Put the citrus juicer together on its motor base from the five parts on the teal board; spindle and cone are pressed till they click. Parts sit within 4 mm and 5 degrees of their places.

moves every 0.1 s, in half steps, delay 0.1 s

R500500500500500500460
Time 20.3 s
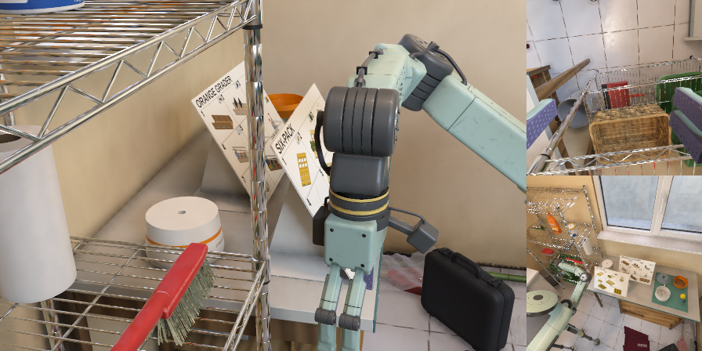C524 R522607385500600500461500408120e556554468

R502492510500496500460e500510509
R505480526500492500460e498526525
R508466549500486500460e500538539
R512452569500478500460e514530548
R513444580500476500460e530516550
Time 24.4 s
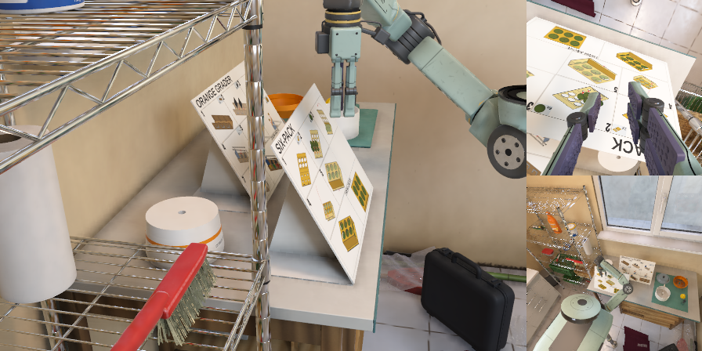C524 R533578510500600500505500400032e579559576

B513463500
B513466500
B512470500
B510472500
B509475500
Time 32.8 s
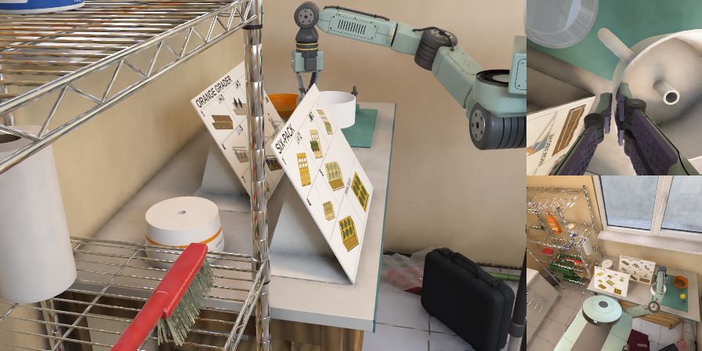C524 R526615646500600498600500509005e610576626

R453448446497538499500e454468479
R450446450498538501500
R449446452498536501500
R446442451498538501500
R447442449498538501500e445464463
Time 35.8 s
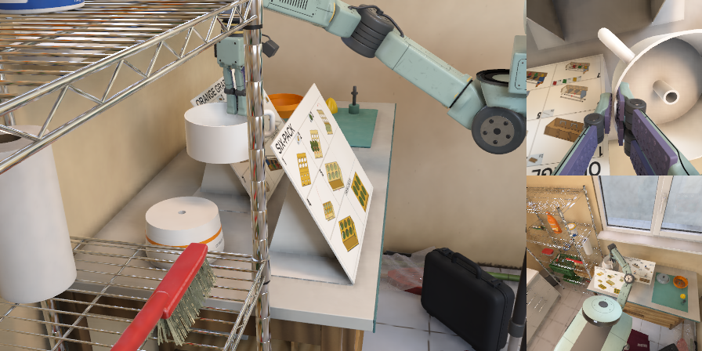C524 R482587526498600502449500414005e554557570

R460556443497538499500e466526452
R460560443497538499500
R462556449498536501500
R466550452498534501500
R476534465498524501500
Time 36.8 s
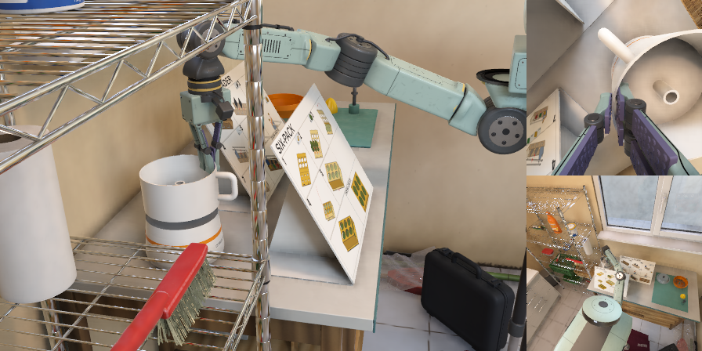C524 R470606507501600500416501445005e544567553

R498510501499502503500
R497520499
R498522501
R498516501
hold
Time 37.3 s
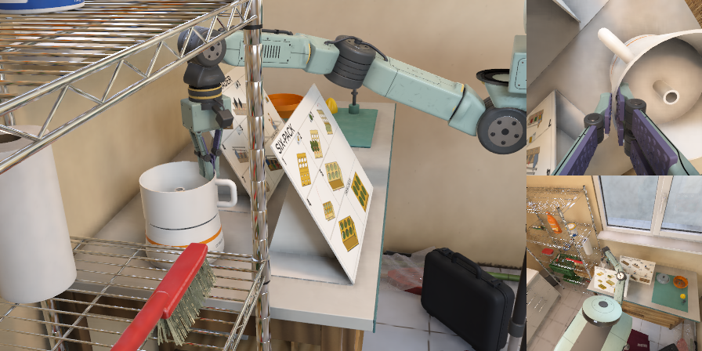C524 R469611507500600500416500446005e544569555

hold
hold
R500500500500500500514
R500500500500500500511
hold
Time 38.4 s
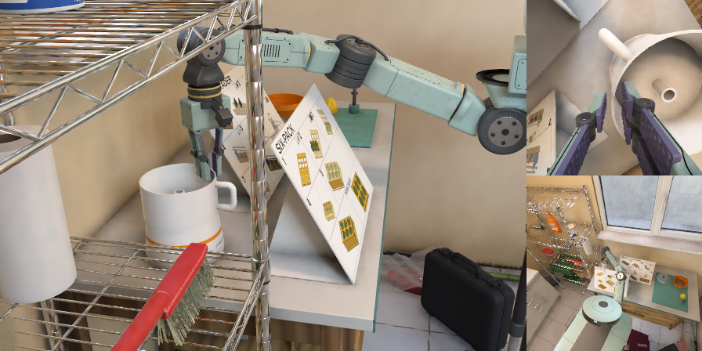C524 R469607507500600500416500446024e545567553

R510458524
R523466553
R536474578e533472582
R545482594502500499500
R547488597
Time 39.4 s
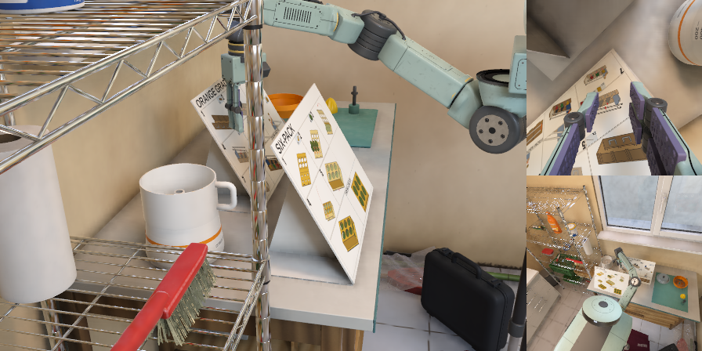C524 R489597550499600500417499445036e565561592

R549500603e564502566
R546500602e564502557
R546502602e564504553
R548504601e565506550
R550504600502498499500e566508548
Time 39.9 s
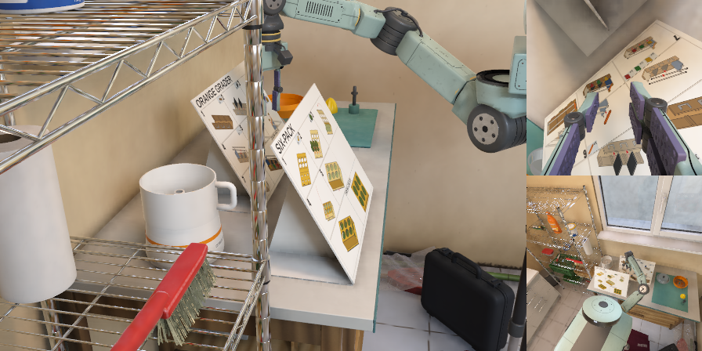C524 R502597578499600501417499444036e583562609

R549504599e564510542
R550506600503500501500e567512539
R549506599504500500500e566512532
R550508600504498500500e565512529
R551510598505498502500e564514527
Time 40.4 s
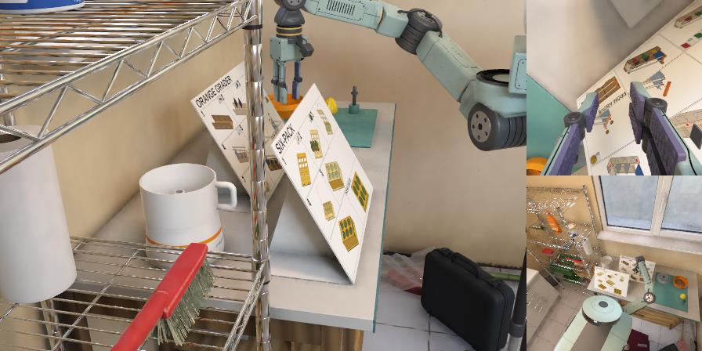C524 R515599605497600503418500443036e601565619

R551514598505500502500e570504520
R553516597505500502500e570502515
R555516596506500504500e565510515
R555518596506498504500e563518514
R552518595506498504500e558518512
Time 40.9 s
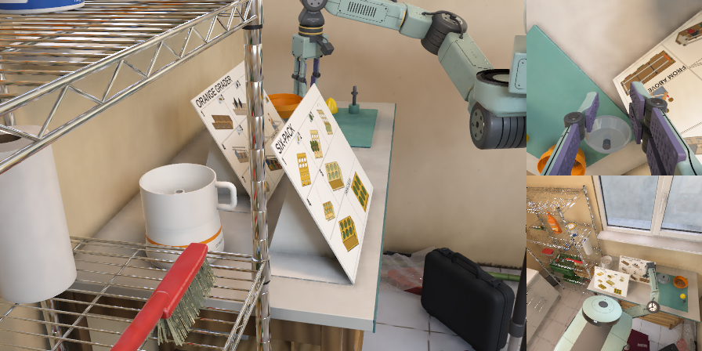C524 R529603632494599508418499442036e619568624

R555518596506500504500e554518509
R555518596506500504500e552520508
R553518597508498503500e544520507
R553516597e543520503
R552516595506500504500e534518503
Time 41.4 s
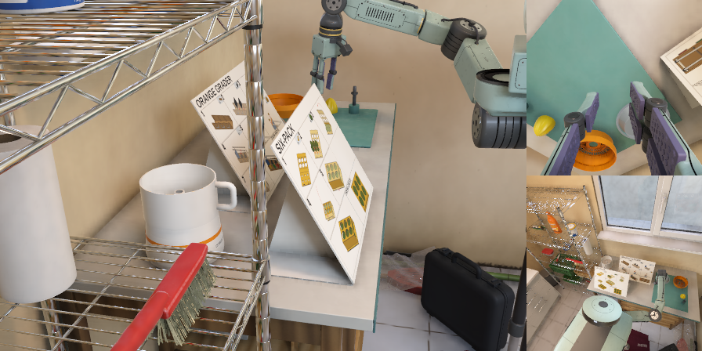C524 R543608658490599513419500441036e632574626

R554514599506500504500e531516502
R553514597506500504500e525516502
R553514597506500504500e519516503
R552514595505498502500e512514502
R550514596505498502500e503514503
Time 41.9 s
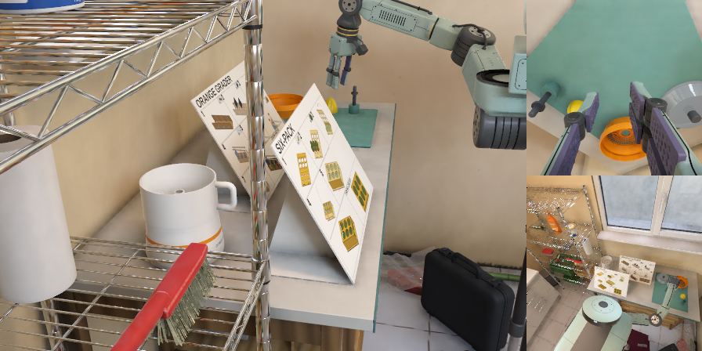C524 R558611685487598517420499441036e638578627

R551514598506500504500e496516506
R550514596508500503500
R549514592
R543512584505500502500
R531508561505500502500
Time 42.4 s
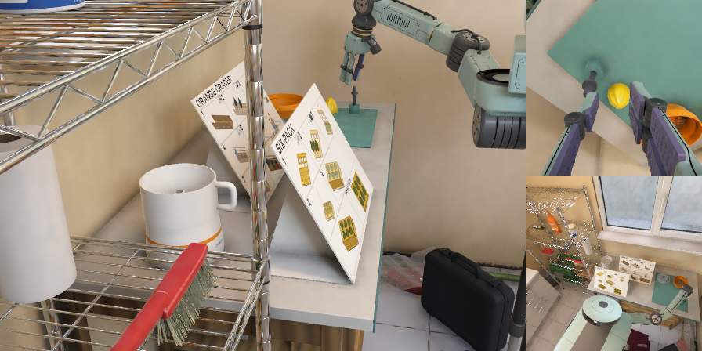C524 R571615710484597520420499440036e633582629

R519504538
R505500517
hold
hold
R500500500
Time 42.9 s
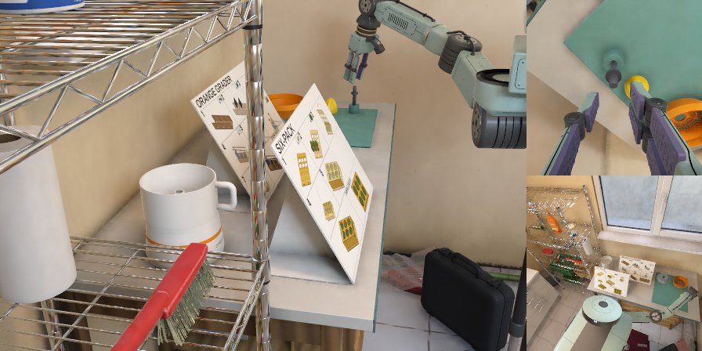C524 R574616715484596522420500440036e630583629

hold
hold
R501522497500500500494
R503544497500500500487
R502550499
R500534500
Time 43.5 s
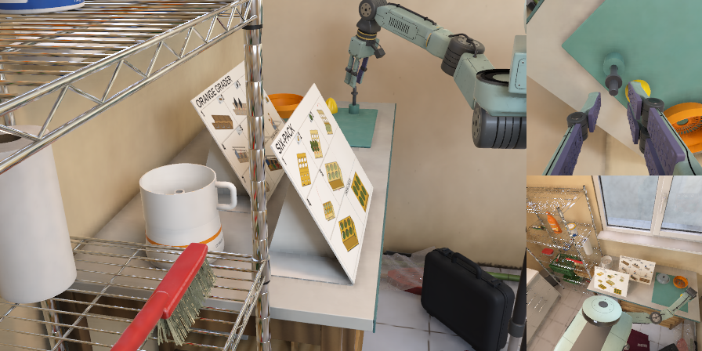C524 R574621715484596522420500440028e633586629

R500518500
R500506500
hold
R500500500500500500477
hold
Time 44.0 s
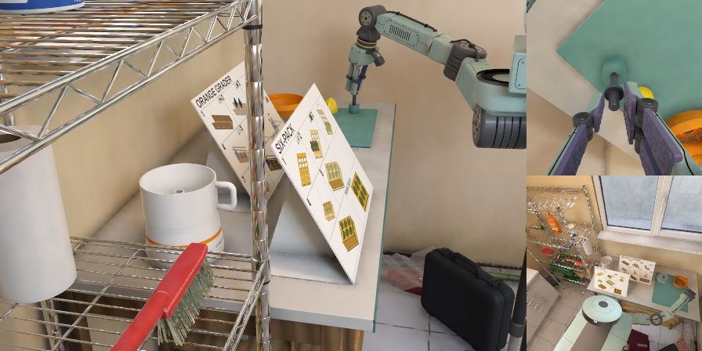C524 R574625715484596522420500440023e635589630

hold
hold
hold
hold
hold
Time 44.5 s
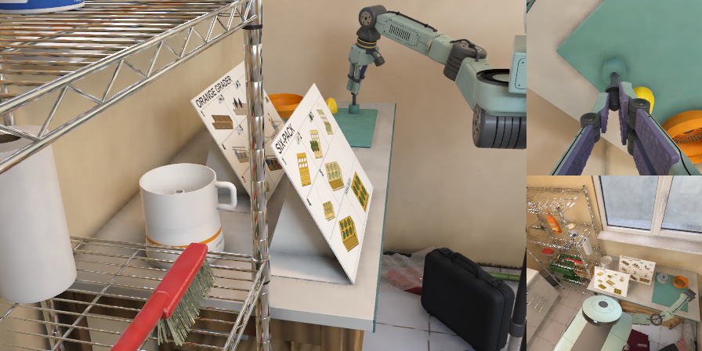C524 R574625715484596522420500440011e635588630

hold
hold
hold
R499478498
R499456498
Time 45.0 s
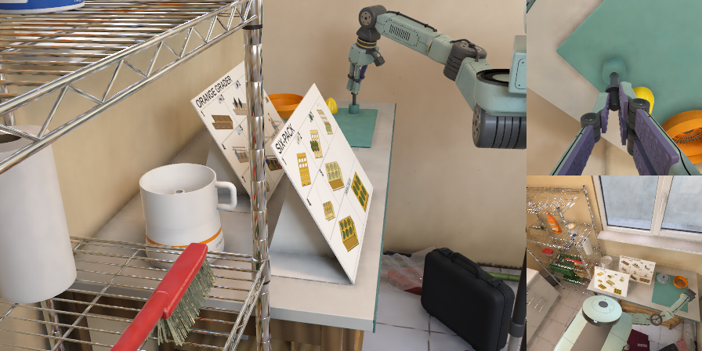C524 R574625715484596522420500440010e635588630

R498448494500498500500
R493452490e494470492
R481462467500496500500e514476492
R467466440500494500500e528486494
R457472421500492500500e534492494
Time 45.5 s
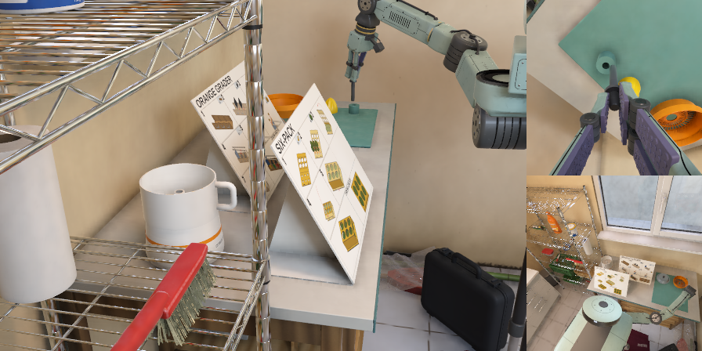C524 R570612707483596522422501438011e636582628

R450480410498490501500e530492494
R445484404498488501500e524494494
R447486403498488501500e515492495
R446486401498488501500
R448484405498490501500
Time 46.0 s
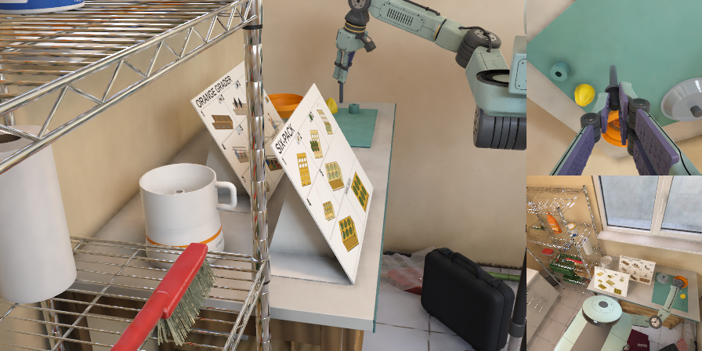C524 R556607682481596521428501430010e642579627

R445482404498488501500e491488500
R444482402497486499500e484484498
R445480404498488501500e478482499
R445480404498488501500e476488500
R445480404498486501500e471486499
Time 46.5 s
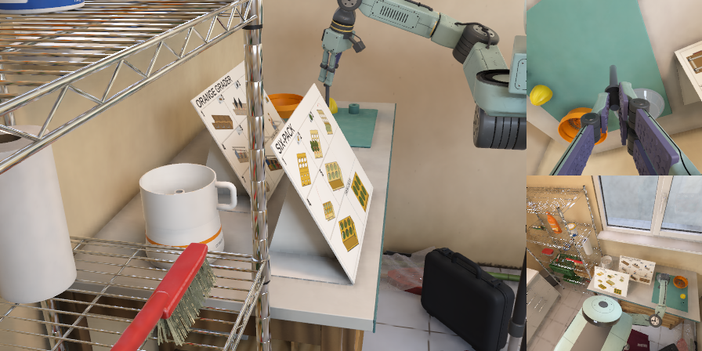C524 R542602656478596518436500423010e638576627

R446482406498486501500e464482498
R446482406500488500500e460482498
R447482403500488500500e455480496
R449482407500488500500e454480494
R448482405498488501500e448480492
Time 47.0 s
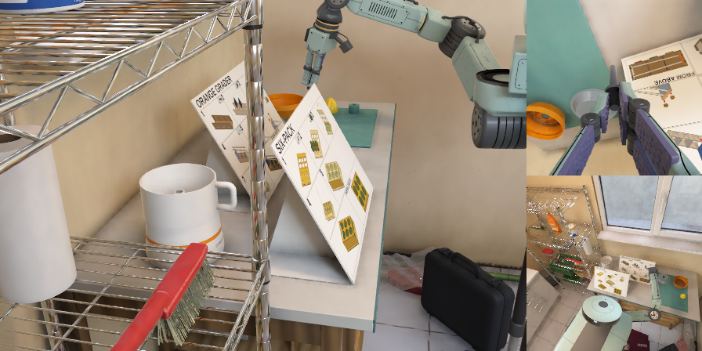C524 R528597630477596516446501416010e627570625

R448482405498488501500e446480491
R445482404498486501500e438480488
R446484406500488500500e439480485
R447484403500488500500e435480480
R448484405500488500500e436482478
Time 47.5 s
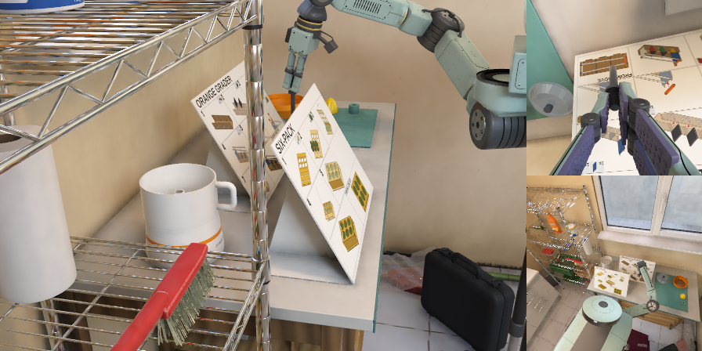C524 R513593603475596513456501410010e610564621

R449484407499488503500e436480473
R447482403499486503500e425496474
R448482405500486500500e416508471
R446484406500488500500
R446484406501488502500
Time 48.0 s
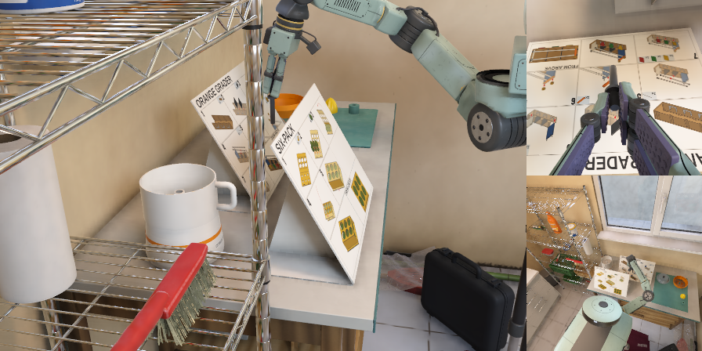C524 R499588577474596510467500406010e589562613

R447480403499488503500e429482448
R447480403499488503500e434480444
R447482403499488503500e434484437
R449482407501486502500e429502437
R449482407501486502500e425512432
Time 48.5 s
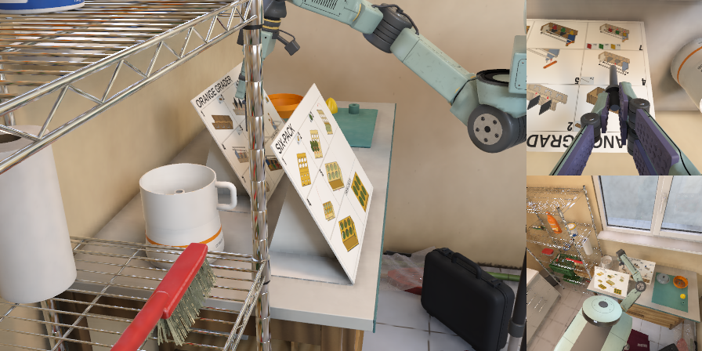C524 R485583551472596506478500402010e570559596

R446486406500488500500e432506423
R445488404500488500500e441498414
R444490402499488503500e448496411
R446494406500488504500e455498411
R444500406501488502500e460502402
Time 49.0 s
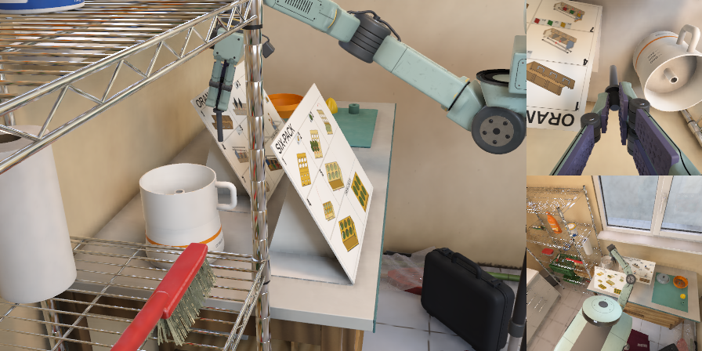C524 R471580525472596503490500401010e553560572

R443512405501486502500e460508397
R445524408501488502500e465516400
R449536418498488501500e473522407
R456542430498488501500
R469536453501492502500
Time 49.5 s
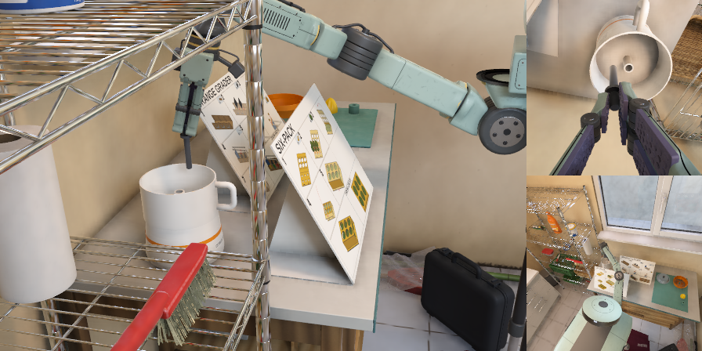C524 R457587501473596499501500400010e545564544

R479526472501496502500
R491512489
hold
hold
hold
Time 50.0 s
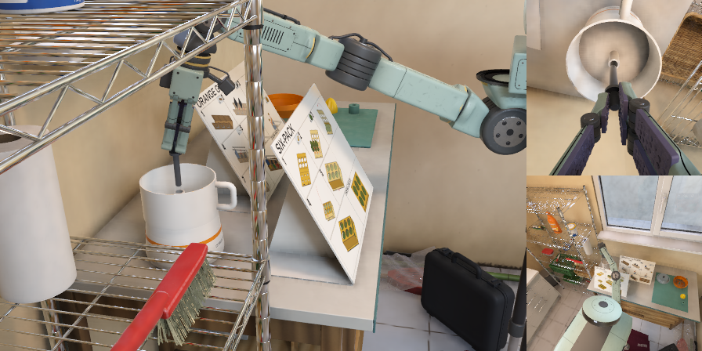C524 R455590497472596499503500400010e544566540

hold
R500504500497500499500
R499510503497500497500
R499514503497500497500
R498516501497500497500
R500520500
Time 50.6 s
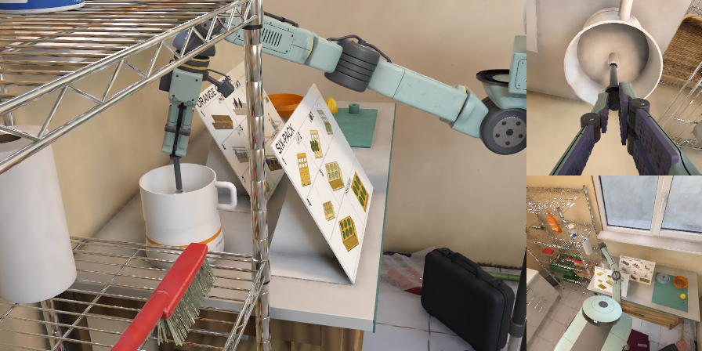C524 R455593498474597497503497400010e543568541

R500526500
R500534500
R500538500
R501538502
R500534500
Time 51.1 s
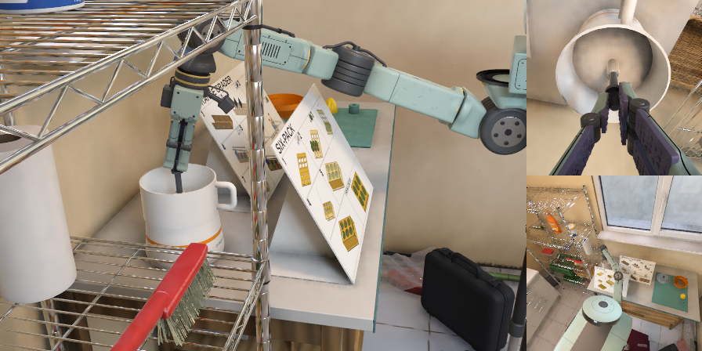C524 R455602498474597496503497400010e542572547

R500528500
R502524499e499506513
R500522500
R500520500
R500522500
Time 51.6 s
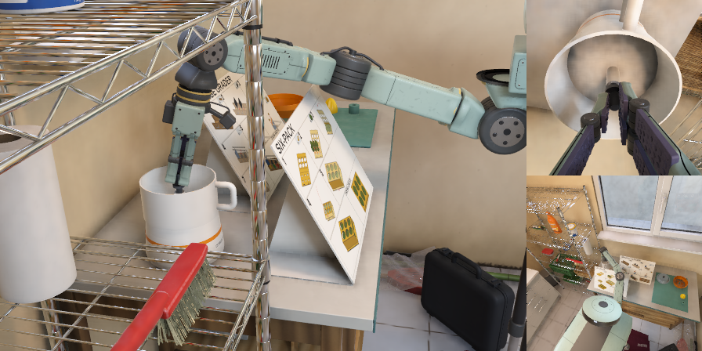C524 R455609498475597496503497400010e541575550

R500518500
R500510500
hold
hold
R498506501500500500514
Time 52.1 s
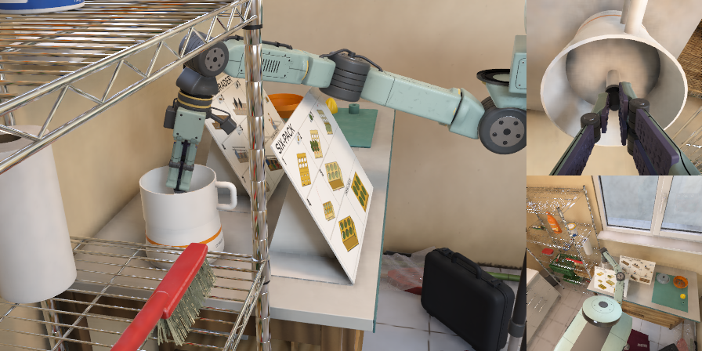C524 R455610498474597496503497400010e541576551

R498502501500500500511
hold
hold
hold
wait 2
R500478500502500499511
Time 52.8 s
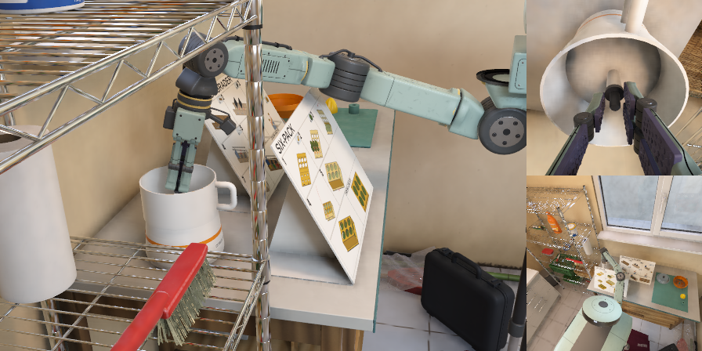C524 R455610498474597496503497400022e541576551

R503460501506502499500
R506454504
R510460513
R525468537501500497500e515478539
R544476562500500496500e521480578
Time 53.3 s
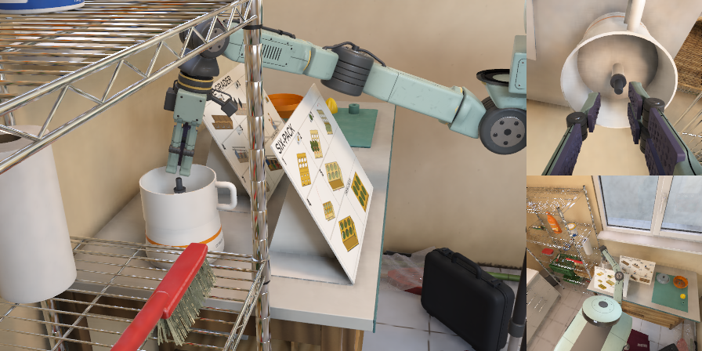C524 R458600501475597500503500400033e543570551

R556484578499500494500e529488601
R561490589499500494500e533494606
R558496593499500494500e534500599
R557500595500498491500e540500592
R551500598500498491500e542502582
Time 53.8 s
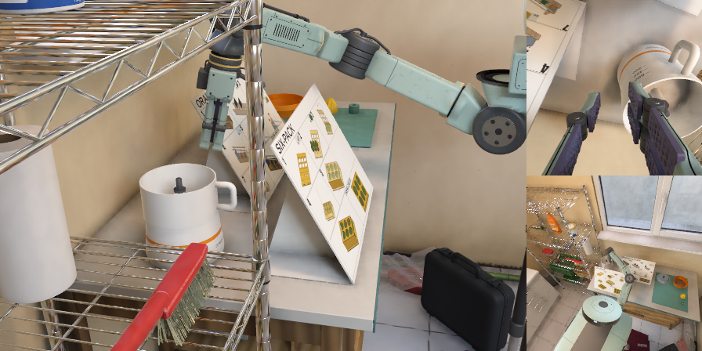C524 R473597525479598499503500400033e552568579

R547502599500500491500e544506577
R546506600500498491500e544508570
R542508602500498491500e547510567
R538510603499498492500e547512563
R538510603499498492500e550516559
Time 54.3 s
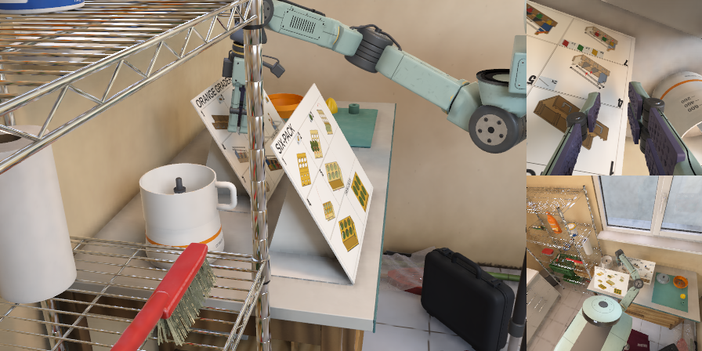C524 R484599552485599499505500400033e564571598

R537512606501498493500e549514553
R536514602501496493500e547514547
R536514604501496493500e550514546
R536516604501498493500e552508540
R537516601501498493500e558490534
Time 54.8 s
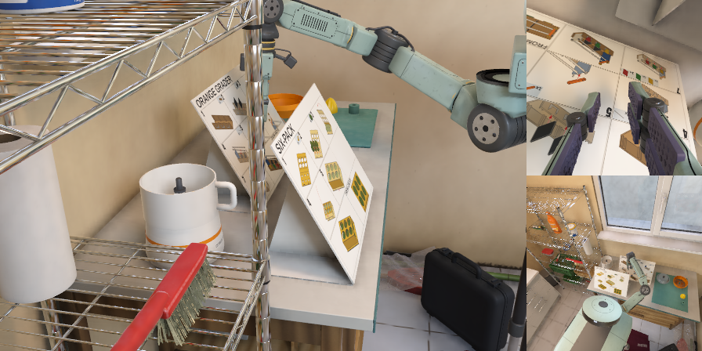C524 R494602581491600499507500400033e578574612

R537516600502498495500e555492531
R536516602500498496500e549504529
R536518602500496496500e542512526
R537516601502496495500e538512523
R540516598502498495500e537512521
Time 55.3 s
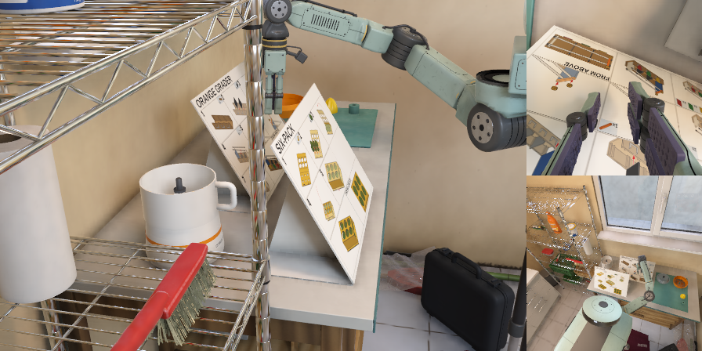C524 R504607608496600499511500401033e591575619

R542518602502498495500e542498517
R540518603500498496500e540486511
R537516600500498496500e532494508
R535520600e522508510
R530526600501498497500e510516509
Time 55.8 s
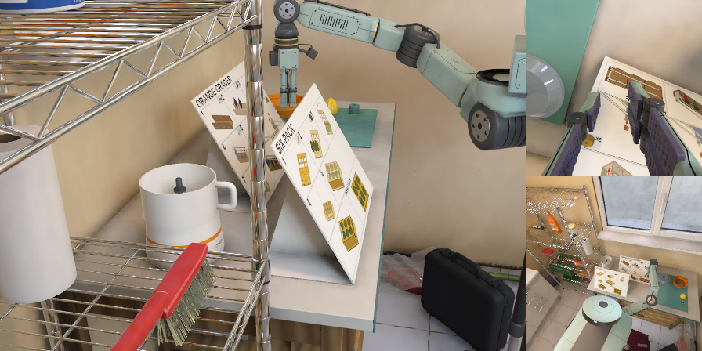C524 R514612636500600499512499401033e600576623

R525532603e502518506
R516536602e492518501
R509538601
R505540596
R502538584503502501500
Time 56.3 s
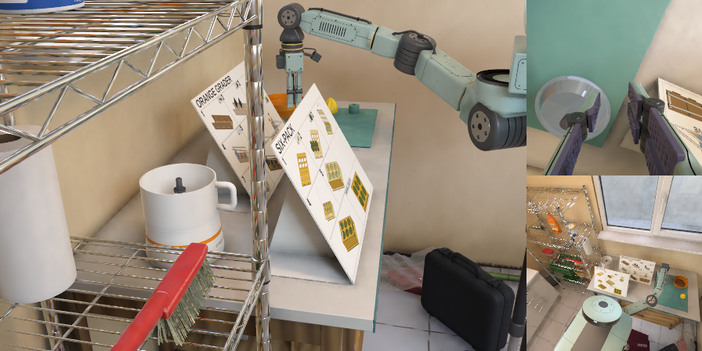C524 R518621663500600499513498401033e596581623

R499530564
R497518538
R496506517
hold
hold
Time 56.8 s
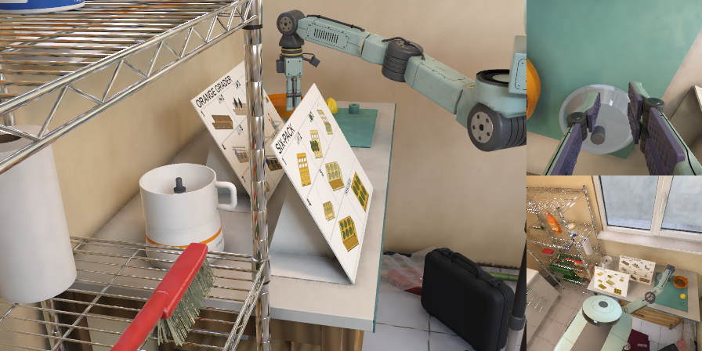C524 R518626673500600499512499401033e589584621

hold
hold
B503495500
B508487500
B514478500
B518470500
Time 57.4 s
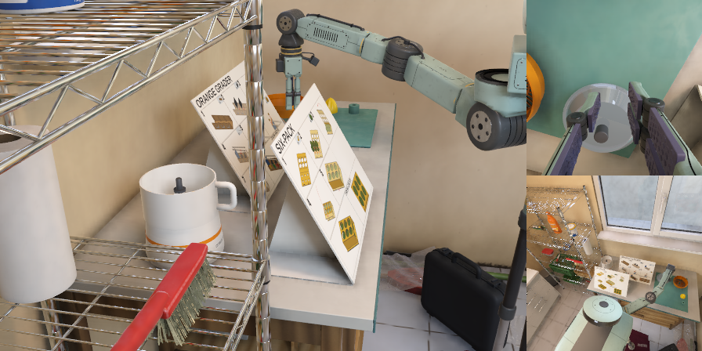C524 R518626677500600500512500401033e589584627

B520466500
R500502500 B521465499
B520467499
B517472500
B513478500
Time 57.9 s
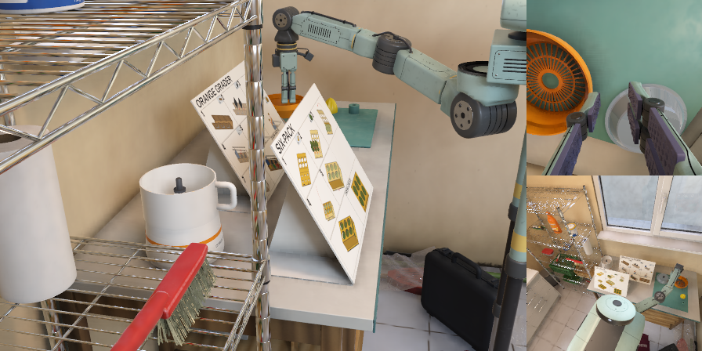C524 R515626698500600500512500401033e586584648

B508487500
hold
hold
hold
hold
